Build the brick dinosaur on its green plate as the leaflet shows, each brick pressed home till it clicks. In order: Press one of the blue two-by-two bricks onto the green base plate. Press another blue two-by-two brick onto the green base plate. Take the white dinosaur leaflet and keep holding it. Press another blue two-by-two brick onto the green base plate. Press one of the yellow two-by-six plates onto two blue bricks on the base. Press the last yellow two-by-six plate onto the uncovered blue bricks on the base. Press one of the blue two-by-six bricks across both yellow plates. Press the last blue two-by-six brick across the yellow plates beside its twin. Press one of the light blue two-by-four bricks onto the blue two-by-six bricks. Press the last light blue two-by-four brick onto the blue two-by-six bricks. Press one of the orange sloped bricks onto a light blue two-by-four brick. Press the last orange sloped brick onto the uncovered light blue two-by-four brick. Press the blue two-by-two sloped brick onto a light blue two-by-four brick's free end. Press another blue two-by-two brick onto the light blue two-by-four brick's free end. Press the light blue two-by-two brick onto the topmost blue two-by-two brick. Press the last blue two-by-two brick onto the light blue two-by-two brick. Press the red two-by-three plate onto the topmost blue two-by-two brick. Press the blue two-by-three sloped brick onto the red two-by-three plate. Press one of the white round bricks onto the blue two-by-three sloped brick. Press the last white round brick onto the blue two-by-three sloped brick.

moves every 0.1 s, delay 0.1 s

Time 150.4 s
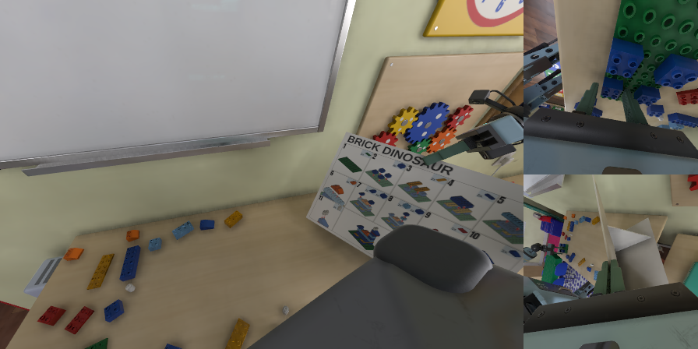C541 R596564333428569510557550566003e640561260 L401635240547586522457500590044e369553160

L494481515498502503500
L490487527497503506540e492502527
L485495540496505509540e489504544
L481500548495506511540e489504555
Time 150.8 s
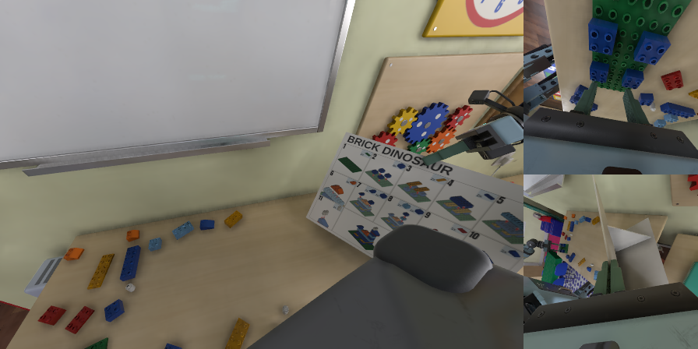C541 R596564333428569510556550566003e640562260 L398628249542589518460500592054e367553165

L480502551495506512540
L479501551496505513534
L480501551496505513500
L480502551496506513500
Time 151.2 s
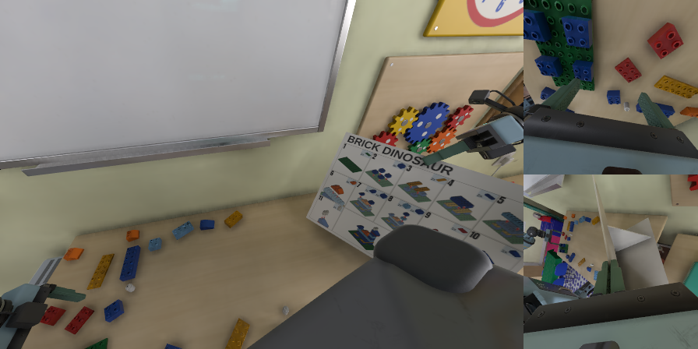C541 R596564333428569510557550566003e640561260 L389628271526596508468500595110e364554190

L479502551497506513500
L479502550498506513500e515498555
L482502544498505511500
L485501537498504509500
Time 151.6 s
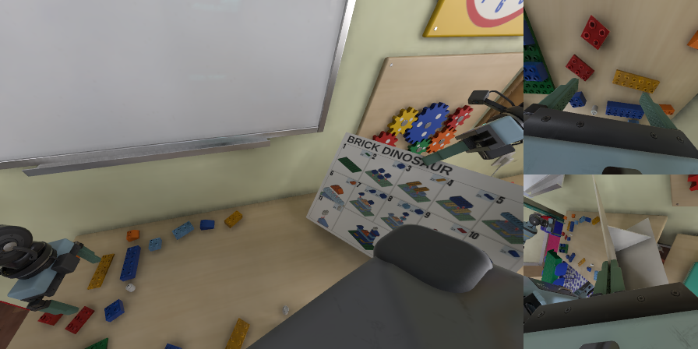C541 R596564333428569510556550566003e640561260 L381629290511599502476500597110e369555214

L490502525499503507500
L493501515500502505500
hold
L499500501
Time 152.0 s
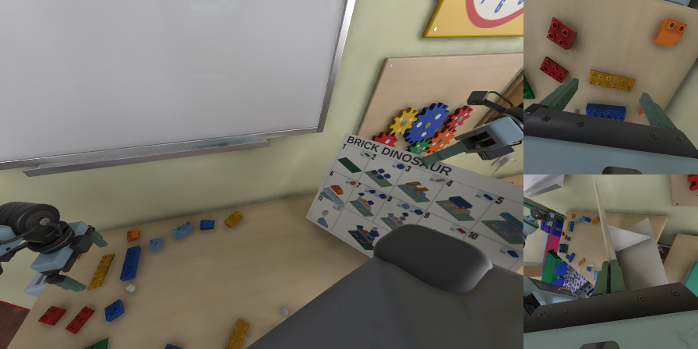C541 R596564333428569510557550566003e640562260 L376630302500600500480500598110e375555228

L500500500
hold
hold
L500508500
L499516500500499500500
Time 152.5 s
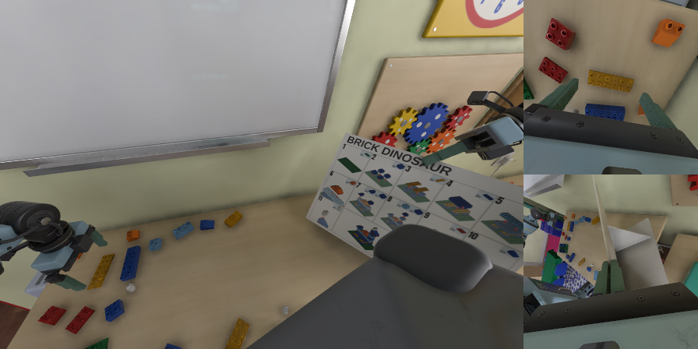C541 R596564333428569510556550566003e640562260 L376630302500600500480500598110e375555228

L500520500
L500519500
L500515500
L500510499
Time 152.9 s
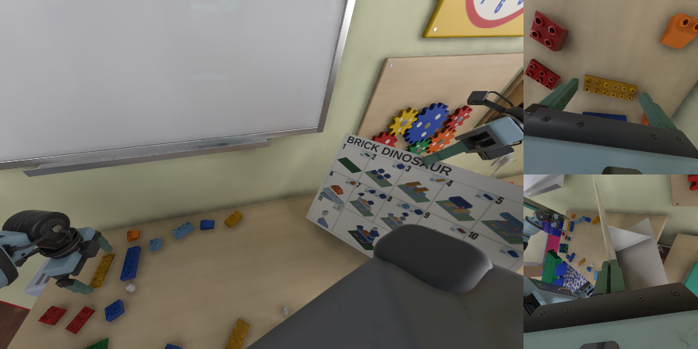C541 R596564333428569510557550566003e640562260 L376638302500600500479500598110e376559229

L500505499
hold
hold
L500500500500500500460
L500500500500500500460
